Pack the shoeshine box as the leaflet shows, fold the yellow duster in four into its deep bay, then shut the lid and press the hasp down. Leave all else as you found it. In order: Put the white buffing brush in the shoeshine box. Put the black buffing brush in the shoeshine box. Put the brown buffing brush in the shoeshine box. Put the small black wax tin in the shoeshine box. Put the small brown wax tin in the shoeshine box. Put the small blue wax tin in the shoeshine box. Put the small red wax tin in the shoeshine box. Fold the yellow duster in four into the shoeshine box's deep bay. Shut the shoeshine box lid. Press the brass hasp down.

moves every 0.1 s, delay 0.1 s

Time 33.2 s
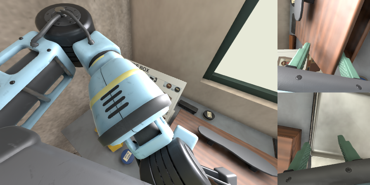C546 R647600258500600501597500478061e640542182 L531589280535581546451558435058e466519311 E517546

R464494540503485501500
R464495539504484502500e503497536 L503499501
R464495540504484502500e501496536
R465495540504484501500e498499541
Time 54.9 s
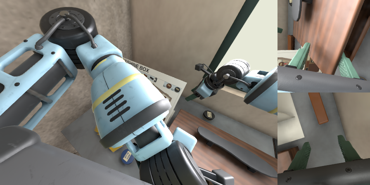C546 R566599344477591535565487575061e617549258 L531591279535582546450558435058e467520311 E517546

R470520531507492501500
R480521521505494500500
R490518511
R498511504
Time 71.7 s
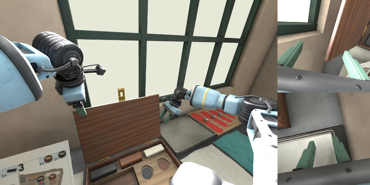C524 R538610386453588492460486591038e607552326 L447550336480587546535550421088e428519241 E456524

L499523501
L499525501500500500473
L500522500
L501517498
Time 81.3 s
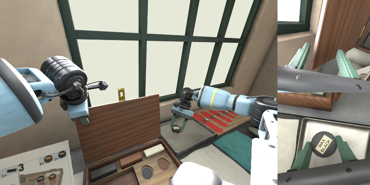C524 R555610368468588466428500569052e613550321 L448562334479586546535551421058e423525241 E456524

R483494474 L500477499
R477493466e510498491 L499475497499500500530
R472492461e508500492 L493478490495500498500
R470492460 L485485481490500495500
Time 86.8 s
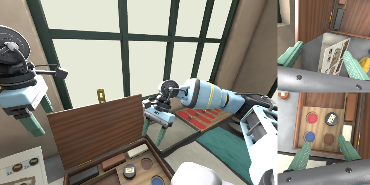C524 R512585326468589466428500569061e604550328 L429552312495599512540513409088e416521234 E456524

B462468455
B462468455
B463469457
B466471460
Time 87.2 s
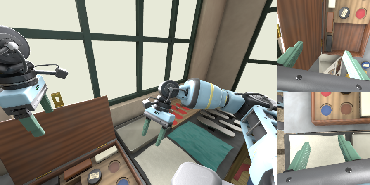C524 R512585326468589466428500569061e604550328 L429552312495599512540513409088e415521234 E456524

B470474464
B476479471
B482484479
B489490486
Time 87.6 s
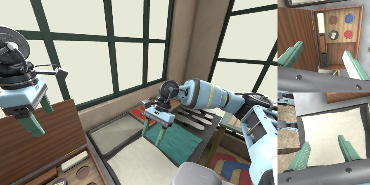C524 R512585326467588467428499569061e606550328 L429552312494599512540513409088e417521235 E456524

hold
hold
hold
hold
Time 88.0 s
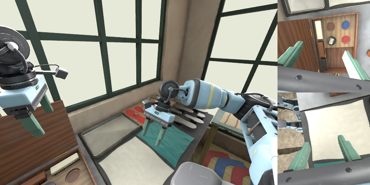C524 R512585326467588467428499569061e603550329 L429552312494599512540513409088e415521234 E456524

hold
hold
hold
hold
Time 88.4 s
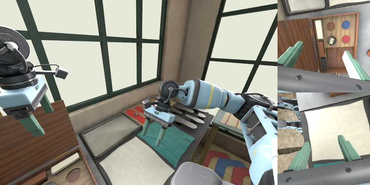C524 R512585326468589467428500569061e604550329 L429552312495599512540513409088e415521234 E456524

E506501
E523506
E549513
E579521
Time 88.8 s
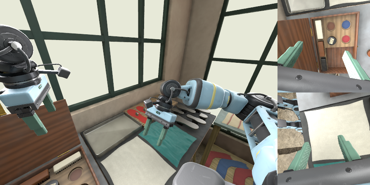C524 R515585325467589467430500571061e607550326 L432552314495599512538513408088e415521236 E458524

E608528
E632534
E649539
E660542
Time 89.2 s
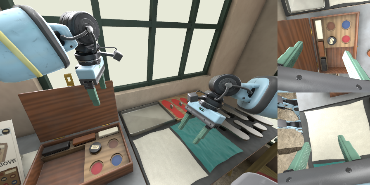C529 R547583316458589480457500590061e634548285 L465550333499599513505513401088e424519265 E477529

E665543
E661542
E649539
E630534
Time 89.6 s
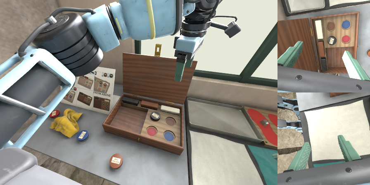C541 R596578259456589516534500594061e637543176 L550545329509599510434513426088e473514310 E522541

E605528
E576520
E544511
hold
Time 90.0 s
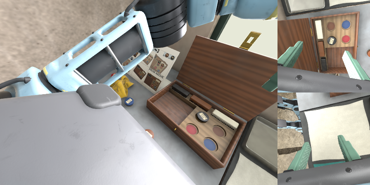C549 R599575211470589535575500566061e594540119 L593543295512599504406513468088e516512315 E551549

hold
hold
hold
hold
hold
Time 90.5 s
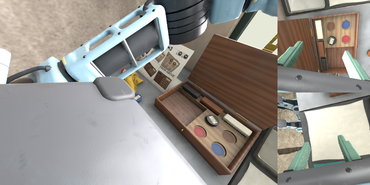C549 R597575204472589537580500560061e586540113 L597542288512599503404513475088e522511314 E555550

R495502507500500500517 L494500508
R489505516499499499500 L488500518
R481508528498498499500 L480500530
R475511536498498499500 L473500539
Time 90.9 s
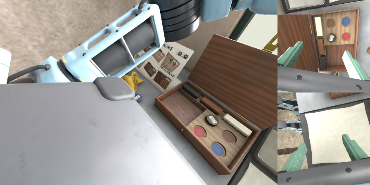C549 R594577209473589536579500561078e588540115 L594542294512599503404513475088e520512319 E555550

R471512540498498498500 L469500545
R469512541497497498500 L468500545500500500500
R468512541497497498500e527504549 L468500546
R468511540497497498500e524502552 L468500546
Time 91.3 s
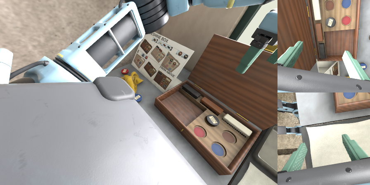C549 R581582227473591531576501564078e599544131 L580542313513599503404513475088e507514335 E555550

R467510539497497498500e521503555 L469500544
R465511539498497498500e517505558 L471501542
R465510539498497498500 L477499533
R465509538498497498500 L484499522501500500500
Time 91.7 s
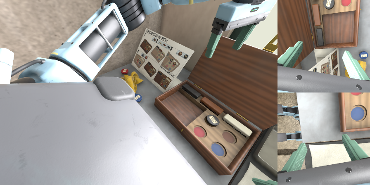C549 R566587244475593526573501568078e609545155 L567542331513599503404513475088e492516346 E555550

R465509538498497498500 L493500510
R464510537498497498500 L498500503
R464510537499497498500e491501560
R463510538499497498500e486500559
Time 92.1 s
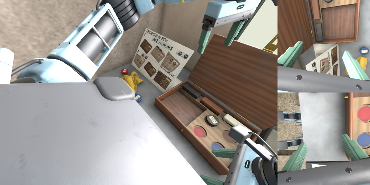C549 R553590258477595522571501571078e609547183 L564542335513599503404513475088e487517348 E555550

R463510537499497498500e482501556
R463511536499496498500
R464512536499496498500
R464514535499497498500
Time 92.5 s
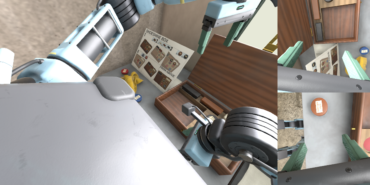C549 R534596277479596518566501575078e601548209 L564542335512599503404513475088e487517348 E555550

R466518532499497498500
R471523528500497499500
R482523518500498499500
R492520508
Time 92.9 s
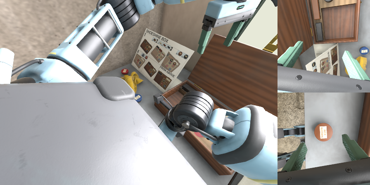C549 R521605290481597515563500578078e589551227 L564542335513599503404513475088e487517348 E555550

R498511502
R499504500
hold
hold
hold
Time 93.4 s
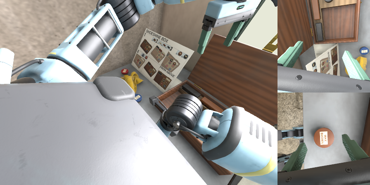C549 R519609291481597515563500578078e586554230 L564542335513599503404513475088e487517348 E555550

hold
R500506500500499500500
R499513500
R499519500
R498520500
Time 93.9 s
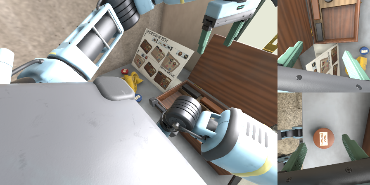C549 R519612291481597515562500578078e585556230 L564542335513599503404513475088e487517348 E555550

R498517501
R498513501
R499508501
hold
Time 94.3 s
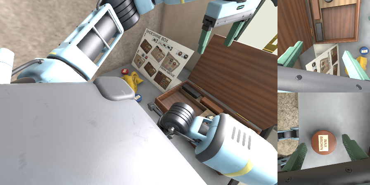C549 R518619292481597515562500578078e584560230 L564542335513599503404513475088e487517348 E555550

R500500500
R500499500500500500460
R500500500500500500460
R500500500500500500460
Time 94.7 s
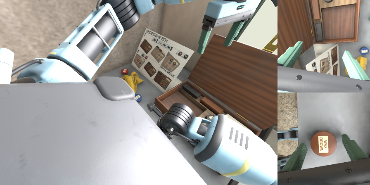C549 R518620292481597515562500578070e584560230 L564542335513599503404513475088e487517348 E555550

R500500500500500500460
R500500500500500500490
R500500500500500500490
R500500500500500500490
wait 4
R501492499
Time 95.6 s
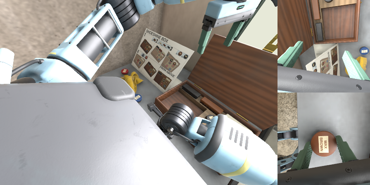C549 R518620292481597515562500578052e584560230 L564542335513599503404513475088e487517348 E555550

R502482499
R508473498
R516468496500499500500
R528467495499498500500
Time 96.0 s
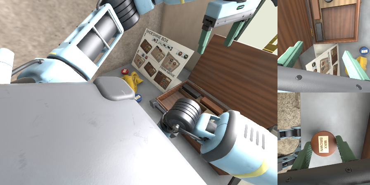C549 R521611291481597515562500578052e586557229 L564542335513599503404513475088e487517348 E555550

R539471493
R545477493499499500500
R548482494499498500500
R550486496499498500500
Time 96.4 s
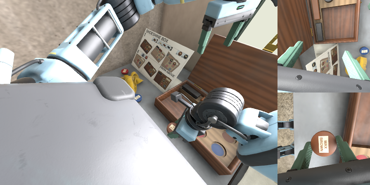C549 R538599288481597514560501580052e594549220 L564542335513599503404513475088e487517348 E555550

R551488496e515489477
R551490497500499499500
R551492497500498499500
R551495498500498500500
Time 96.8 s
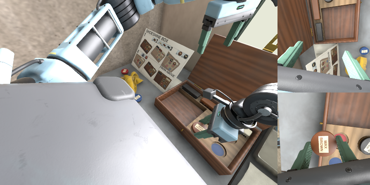C549 R558594287481597513559501581052e601545210 L564542335513599503404513475088e487517348 E555550

R551497499500498500500
R551500500500498500500
R551503501
R548510501501498500500
